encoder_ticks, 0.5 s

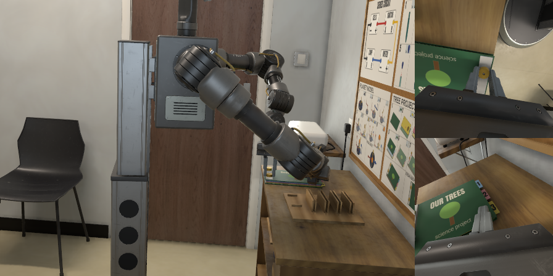R joints 51 7 -83 74 -14 -17 -123, 578 152 32, 41 75 -51, 88 -48 0, 0. L joints 91 27 -125 118 -58 -15 -107, 406 207 35, 0 0 -100, -97 25 0, 22. Torso joints 772. Base. Camera -36 -1546 544, 11 97 -21, 99 -10 5
2631,2126,1098,2885,1884,1850,645,0,3079,2350,628,3395,1383,1877,832,22,772,0,0,2048

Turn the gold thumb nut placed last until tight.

2632,2123,1097,2877,1874,1849,649,0,3095,2342,607,3396,1401,1885,592,14,769,0,0,2048
